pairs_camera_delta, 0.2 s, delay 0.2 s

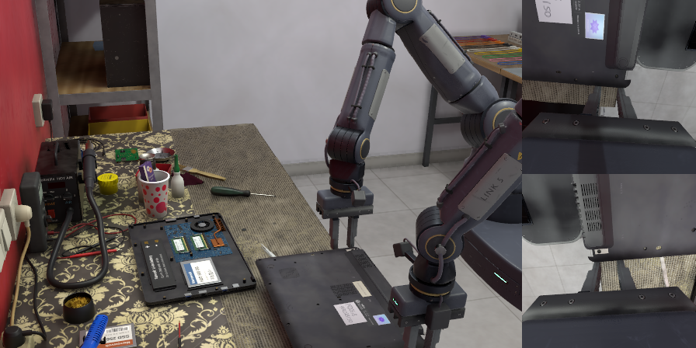R 176 149 1345, 0 93 37, -97 9 -23, 26. L 262 290 1030, -2 90 44, 97 -9 23, 26. Base. Camera 747, 1 -91 -41

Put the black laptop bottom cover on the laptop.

R: position x=+1 y=+1 z=-5 rotation rx=-0.9 ry=-0.3 rz=-0.1 | L: position x=-2 y=-2 z=+3 rotation rx=+0.7 ry=-0.2 rz=+0.4 | base forward=+4 left=-6 turn_left=+0.1
